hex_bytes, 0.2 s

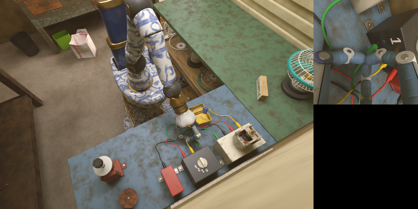R 124 731 240, 39 70 -60, -53 -36 -77, 0, tips 0 -9 133, 5 3 131, -7 5 133. Base. Camera 775, -6 86 50, 100 7 0

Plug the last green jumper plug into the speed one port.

8037F280D7AB85582EFF9800800800800800800800800800800800800
